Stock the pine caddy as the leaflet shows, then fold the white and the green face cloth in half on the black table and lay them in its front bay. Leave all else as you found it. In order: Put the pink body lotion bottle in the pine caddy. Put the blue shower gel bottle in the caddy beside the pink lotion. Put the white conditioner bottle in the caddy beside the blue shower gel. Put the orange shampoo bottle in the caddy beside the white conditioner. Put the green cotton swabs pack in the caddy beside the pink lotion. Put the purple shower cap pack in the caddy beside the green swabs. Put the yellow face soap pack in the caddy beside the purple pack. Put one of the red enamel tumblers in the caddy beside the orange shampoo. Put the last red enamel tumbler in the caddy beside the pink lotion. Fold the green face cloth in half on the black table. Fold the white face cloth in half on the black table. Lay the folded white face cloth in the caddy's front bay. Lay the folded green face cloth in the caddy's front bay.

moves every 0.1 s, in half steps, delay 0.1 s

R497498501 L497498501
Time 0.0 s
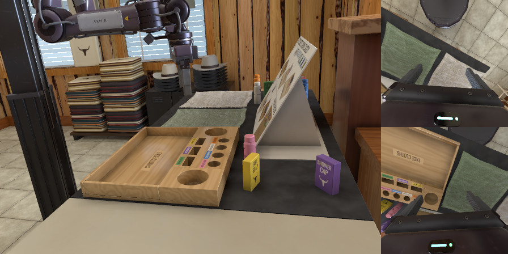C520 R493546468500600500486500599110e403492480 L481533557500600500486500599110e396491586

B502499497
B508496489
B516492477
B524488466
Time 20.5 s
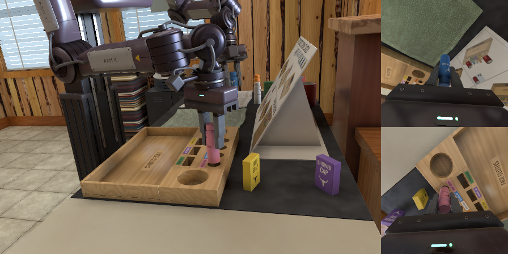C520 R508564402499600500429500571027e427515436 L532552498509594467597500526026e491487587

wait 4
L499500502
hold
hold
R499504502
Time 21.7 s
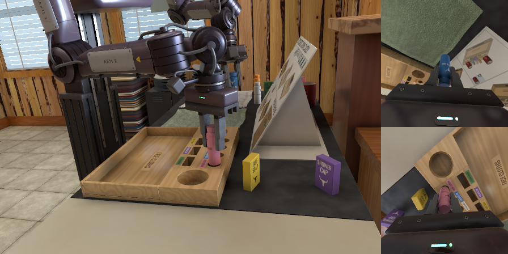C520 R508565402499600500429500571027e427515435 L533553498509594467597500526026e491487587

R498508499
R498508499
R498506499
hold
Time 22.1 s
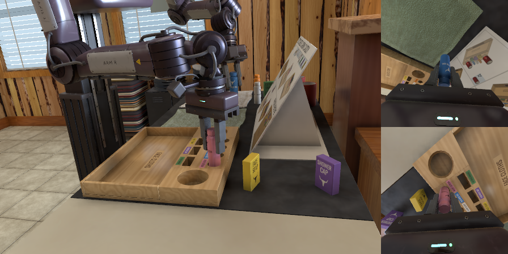C520 R508567403499600500429500571027e427515435 L533553498509594467597500526026e491487587

hold
hold
R497506501
R496514499
R496518499
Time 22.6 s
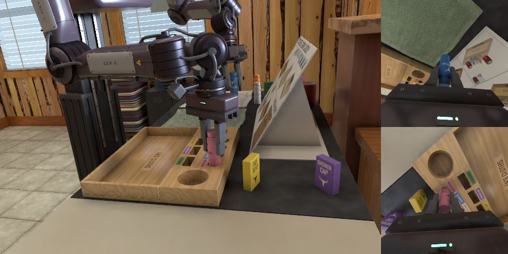C520 R508569403499600500429500571027e426515434 L533553498509594467597500526026e491487587

R496518499
R496516499
R498512499
R497508501
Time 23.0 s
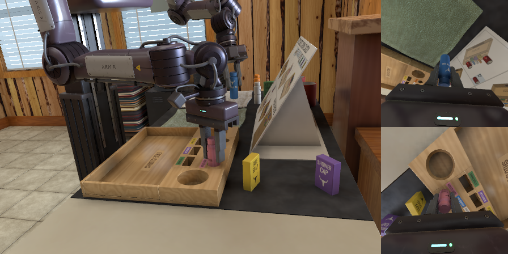C520 R508572402499600500429500571027e425515432 L533553498509594467597500526026e491487587

hold
hold
hold
R497504501500500500516
hold
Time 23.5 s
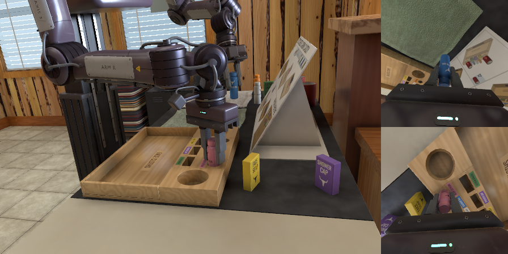C520 R508573402500600500429500571027e425515432 L533553498509594467597500526026e491487587

hold
hold
L498498499
R496498499
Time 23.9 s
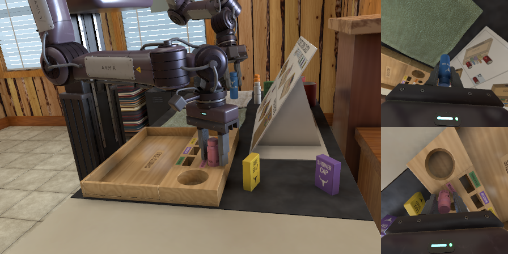C520 R508573403499600500429500571043e425515431 L533553498509594467597500526026e491487587

hold
hold
hold
R498490499
R498478499
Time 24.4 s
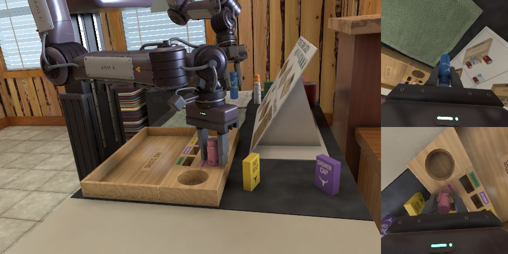C520 R507573403500600500429500571043e425515431 L533553498509594467597500526026e491487587

R498464499
R498452499
R496448499
R491450494500502500500
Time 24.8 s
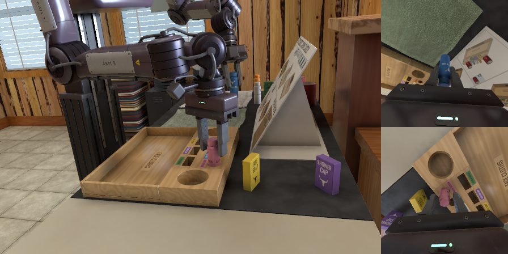C520 R508566402500600500429500571043e426515435 L533553498509594467597500526026e491487587

R480460479500506500500
R468472462500512500503
R455484446500516500500
R444492435500520500504 L497498497
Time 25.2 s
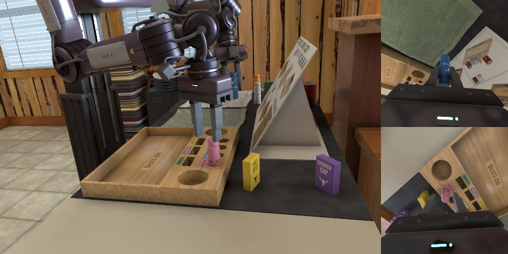C520 R504557398500600500433500574043e428515440 L533553498509594467597500526026e491487587

R438494428500522500500 L494498489
R437494426500522500500 L491500479
R438496424500522500500 L487500467
R439496426500522500503 L483502455
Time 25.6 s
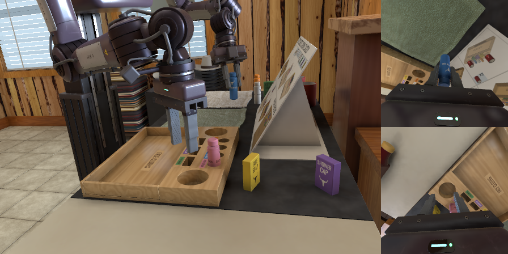C520 R491556383500600500446500584047e427515441 L532553496509594467597500526026e492488586

R443494432500520500500 L479502438
R449494439498518499500 L475502428
R458496449497514501500 L472502418e526546433
R468498462499512502500 L468502412e535540428
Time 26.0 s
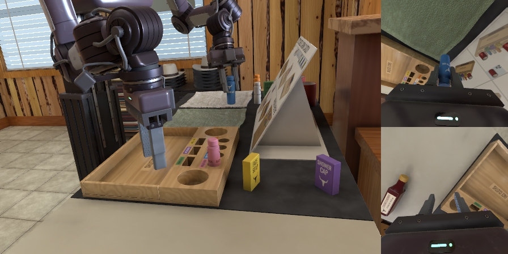C520 R478555366500600500461500592050e429515437 L527554481509594467597500526026e497499572

R476498473500508500500 L469504410
R485498483500504500500 L469504410
R492498493 L471504409
R496498499500502500500 L473504410
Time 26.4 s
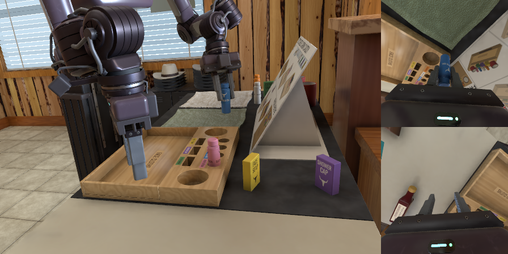C520 R474554361500600500465500594050e430515436 L521555460509594467597500526026e500508553

R497498501 L476504409e491524413
L478504409e492518417
L478506408
L482506409
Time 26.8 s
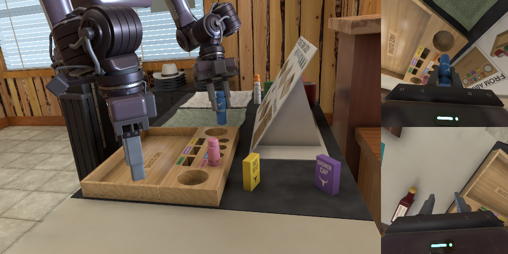C520 R473554360500600500466500594050e430515436 L516556442509594467597500526026e499511539

L484506414
L486506421
L488504433
L489504446
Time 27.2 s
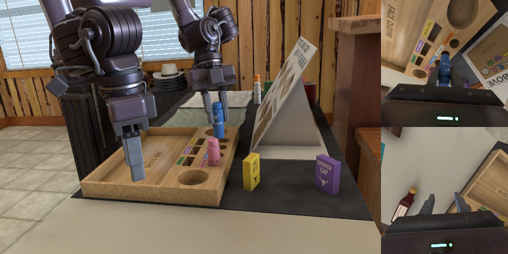C520 R473554360500600500466500594050e430515436 L513558422509594468597500526026e502510523

L491508464
L495512479
L499514491
L500514500
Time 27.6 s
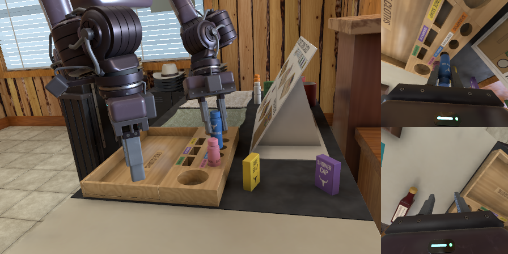C520 R473554360500600500466500594050e430515436 L511561412509594467597500526026e505508515

hold
hold
hold
hold
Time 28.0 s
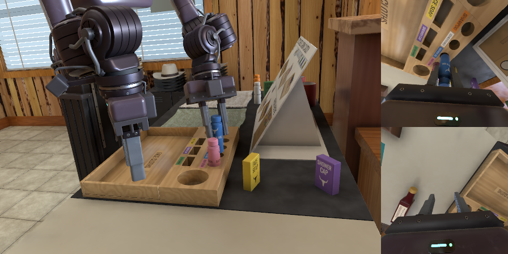C520 R473554360500600500466500594050e430515436 L511562412509594467597500526026e505508516

hold
R500498504 L499498504
R502498505
L500498504
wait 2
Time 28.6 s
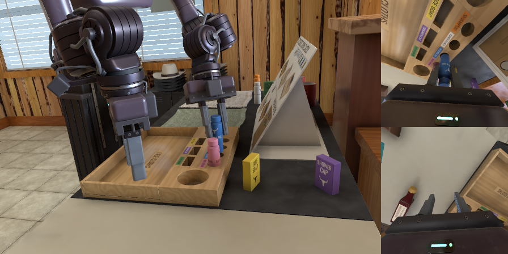C520 R474554361500600500466500594050e430515436 L511562413509594467597500526026e505508516

L498502499
L498506499
L498508499
L499508502
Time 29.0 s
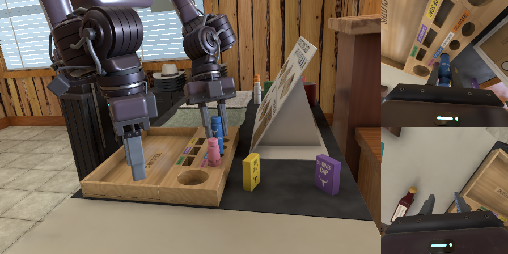C520 R474554361500600500466500594050e430515436 L511563412509594467597500526026e506508516

L499508502
L499508502
L499506502
L499506502
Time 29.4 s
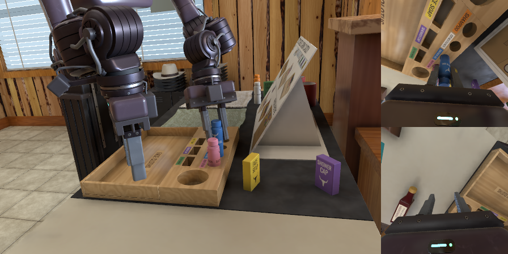C520 R474554361500600500466500594050e430515436 L511566412509594467597500526026e506508516

hold
hold
hold
L499506504
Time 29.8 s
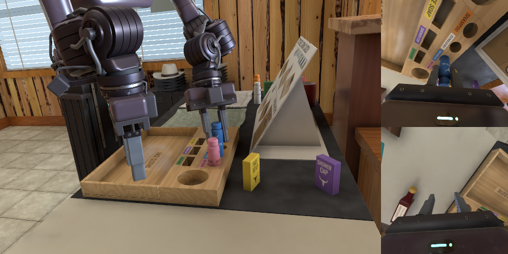C520 R474554361500600500466500594050e430515436 L511566412509594467597500526026e507508516

L499512504
L499516504
L499516502
L499514502
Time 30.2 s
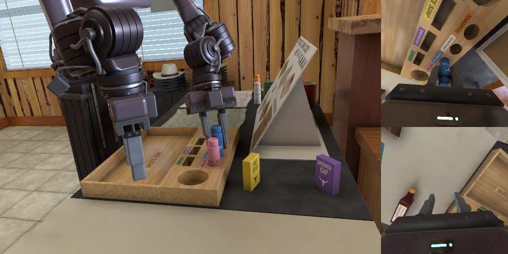C520 R474554361500600500466500594050e430515436 L511569412509594467597500526026e507507516

L499512502
hold
L500500504
hold
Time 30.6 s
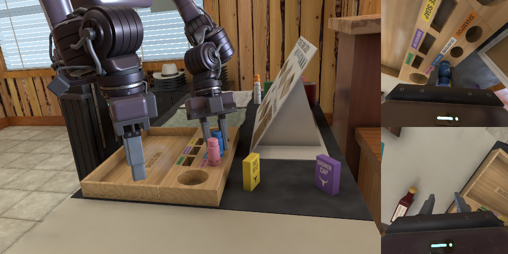C520 R474554361500600500466500594050e430515436 L511572412509594467597500526027e508507516

hold
L499500502500500500516
hold
hold
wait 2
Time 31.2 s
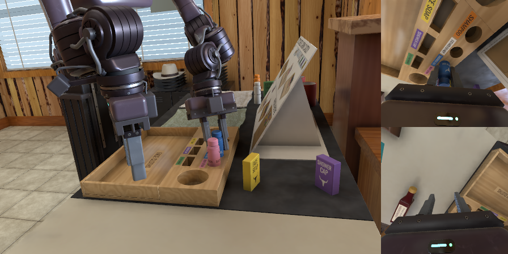C520 R474554361500600500466500594050e430515436 L511572412509594467597500526039e508507516

hold
hold
hold
hold
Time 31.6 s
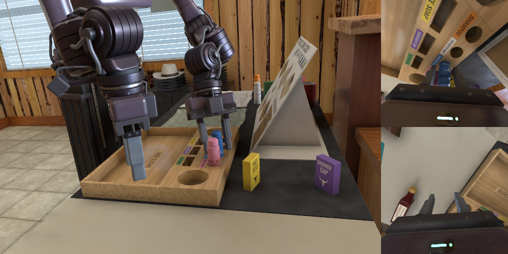C520 R474554361500600500466500594050e430515436 L511572412509594467597500526042e508507516

L499488504
L500476504
L500464504
L498454506
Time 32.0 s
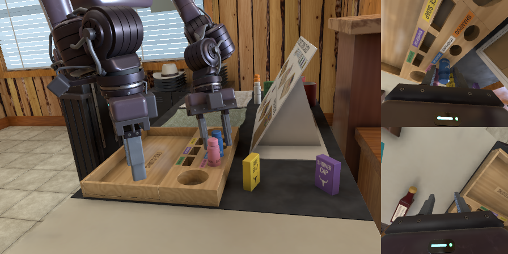C520 R474554361500600500466500594050e430515436 L511567413509594467597500526042e507508517

L498448510
L502450516500498500500e486506499
L508462533500496500500
L515476553500492500500
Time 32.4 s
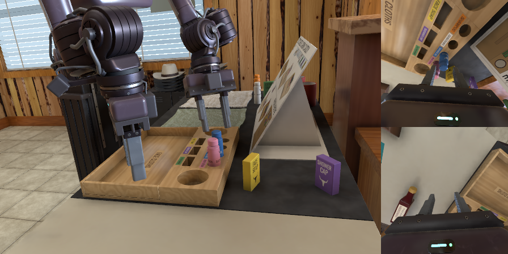C520 R474554361500600500466500594050e430515436 L511558415509594467596500527042e504509517

L522488575500490500500
R499496504 L526496588500488500500
L526500592500488500500
L527498595500486500503
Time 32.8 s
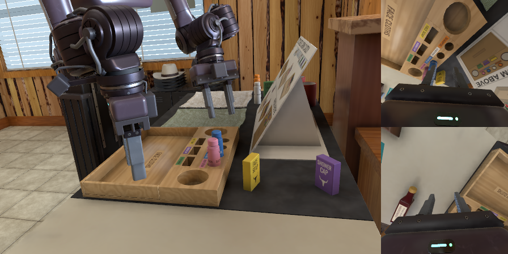C520 R474554361500600500466500594050e430515436 L517556434512594467593500535042e498512533

L527498595500486500500
L525500594500486500500e489492571
L527500595502486501500e493486572
L527500595502488501500e492480574
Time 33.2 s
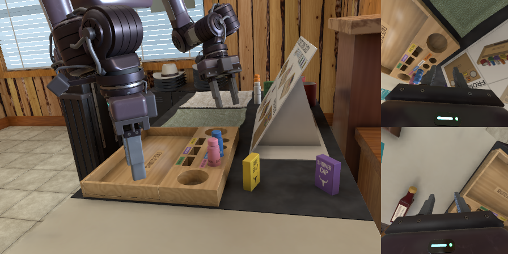C520 R474554361500600500466500594050e430515436 L523555455515594469589500546045e494511550

L528500593500488500500e493474579
L530500593501486498500
L530500593500486500500
L532500592500486500500
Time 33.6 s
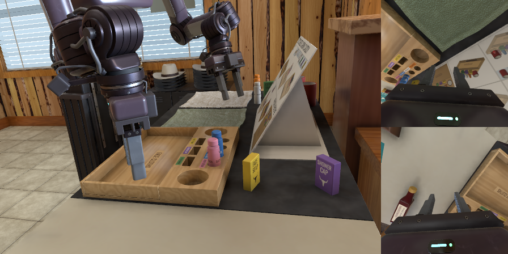C520 R474554361500600500466500594050e430515436 L530555476518594471584500554045e492503568

L534500593500486500500
L535500591500486500500
L535500591500486500500
L536500589501486498500
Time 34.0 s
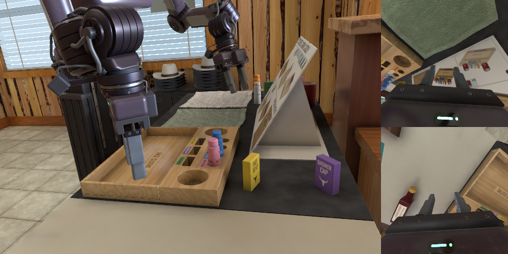C520 R474554361500600500466500594050e430515436 L537555494521594473579501562045e490494581

L538502588501486498500
L540502589500486500500e476462534
L540502589500484500500
L538502590502484501500
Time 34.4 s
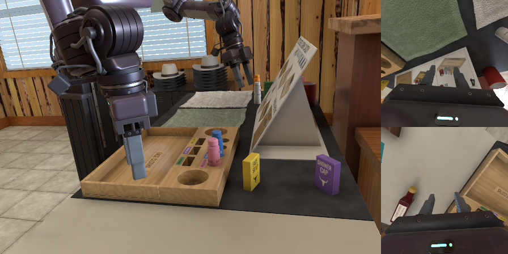C520 R474554361500600500466500594050e430515436 L547556516524594475570501571045e484481593

L538500588503486499500
L538500588501486498500
L536502583500486500500
L535502576500488500500
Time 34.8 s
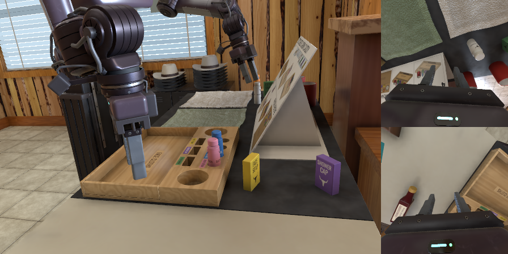C520 R474554361500600500466500594050e430515436 L556556536527594478562500578045e479477596

L529502563500490500500
L523504552500492500500
L518510542
L515514534503498499500
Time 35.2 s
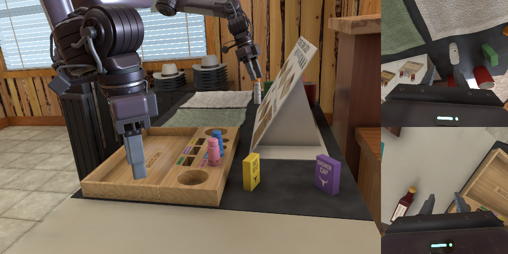C520 R474554361500600500466500594050e430515436 L562558547528594479558501582045e478477596

L512512524
L507508516
L502502507
hold
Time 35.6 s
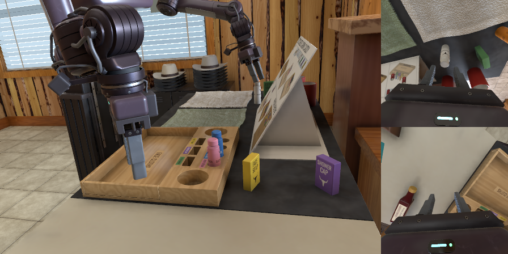C520 R474554361500600500466500594050e430515436 L564560552528594480557500582045e479477596

hold
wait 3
L497498497
hold
hold
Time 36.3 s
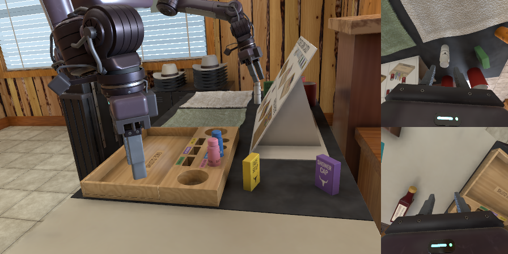C520 R474554361500600500466500594050e430515436 L564560552528594480557500582045e479477596

hold
L496508499
L496520499
L498530499
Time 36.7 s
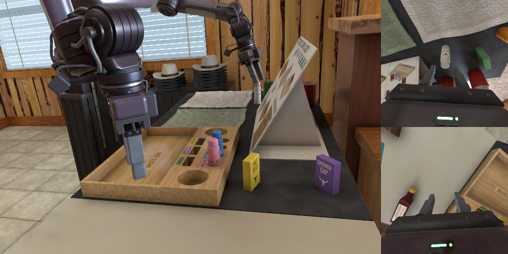C520 R474554361500600500466500594050e430515436 L564562551528594480557500582045e479477596

L498538499
L496540499e509508495
L496538499
L496528499
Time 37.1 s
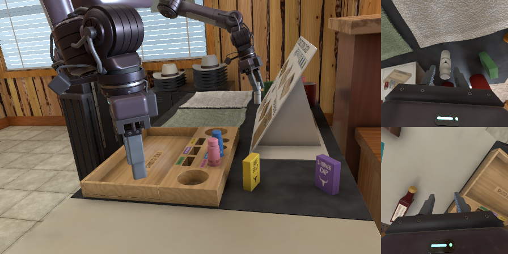C520 R474554361500600500466500594050e430515436 L564570551528594480557500582045e480479594

L496518499
L498508499
hold
hold
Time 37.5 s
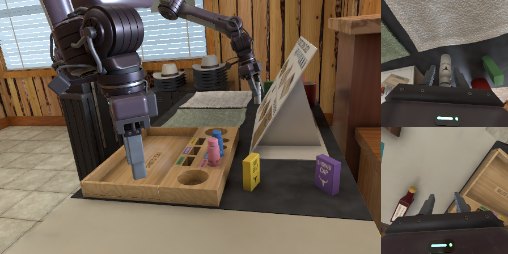C520 R474554361500600500466500594050e430515436 L564574551528594480557500582045e481481593

hold
L497498501500500500497
hold
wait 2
L498498499500500500497
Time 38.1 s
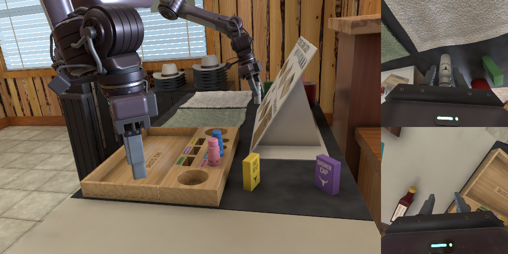C520 R474554361500600500466500594050e430515436 L564574551528594480557500582042e481481593

hold
L498498499500500500497
hold
L498498499500500500497
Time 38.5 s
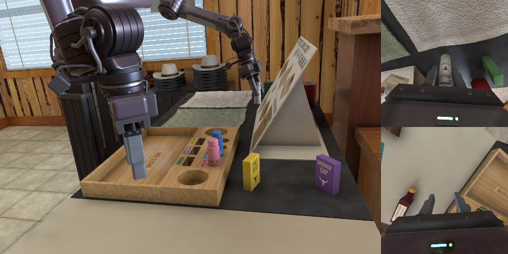C520 R474554361500600500466500594050e430515436 L564574551528594480557500582036e481481593

hold
L496496499501500498497
hold
L498498499500500500497
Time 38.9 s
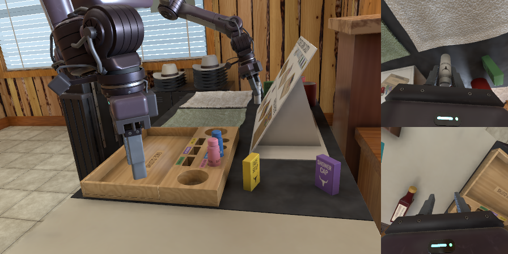C520 R474554361500600500466500594050e430515436 L564574551528594481557500582030e481481593

hold
L498498499500500500497
hold
hold
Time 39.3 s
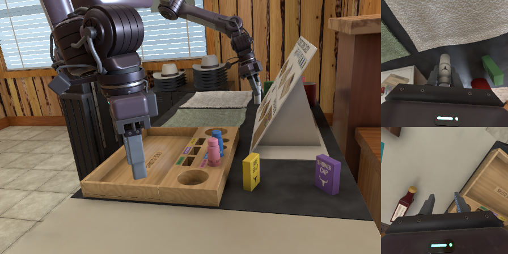C520 R474554361500600500466500594050e430515436 L564574551528594481557500582027e481481593

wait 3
L496488499
L496476499
L496462499
L494452498
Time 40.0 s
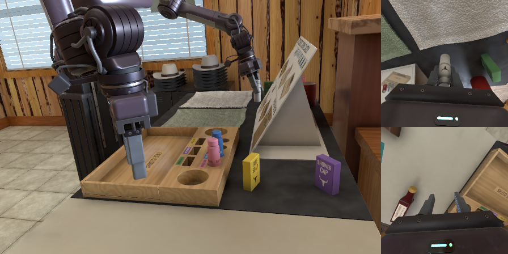C520 R474554361500600500466500594050e430515436 L564571551528594481557500582027e480480594

L490448492
L488452482500502500500
L481464462500506500500
L473476442500510500500
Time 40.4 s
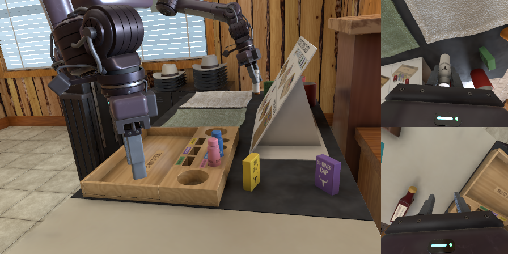C520 R474554361500600500466500594050e430515436 L562561548528594480558500581027e478477596

L467488427500512500500
L462494416498512499500
L460496411498514499500e520510493
L459496408500516500500
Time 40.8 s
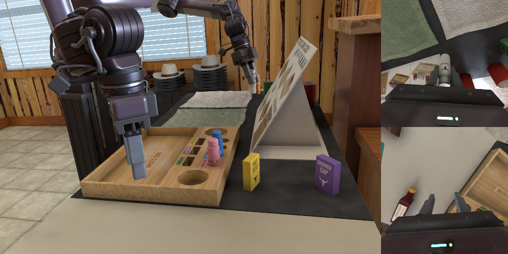C520 R474554361500600500466500594050e430515436 L555559531526594477566500576027e479478595

L459496408500516500500
R498500499 L459496408500514500500
L457496408500514500500
L459496408500514500500
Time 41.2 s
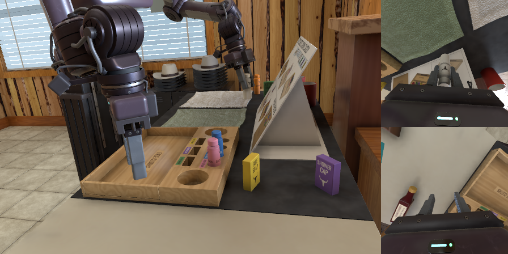C520 R474554361500600500466500594050e430515436 L545558508523594475575500567027e488485590

L461498409498514499500
L461498409498516499500
L461496409500516500500
L461498407500514500500
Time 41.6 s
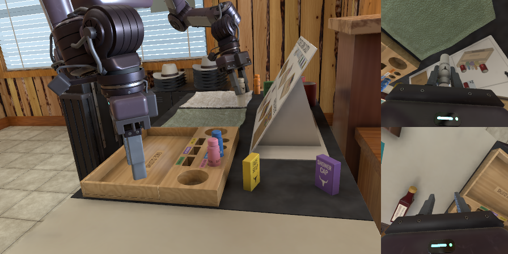C520 R474554361500600500466500594050e430515436 L538558490520594472581500559027e491493582

L464500406499514502500
L464498406499514502500
L466498407500514500500
L465500409500516500500
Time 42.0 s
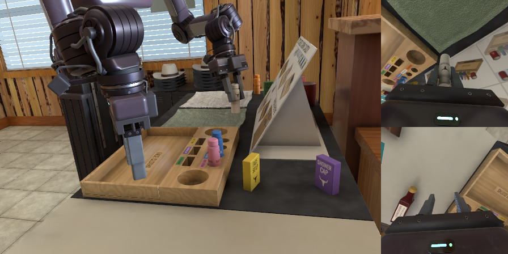C520 R474554361500600500466500594050e430515436 L530558469517594470587500550027e495504565

L467500410498516499500
L468500408498514499500
L468500408500514500500
L467500410500514500500
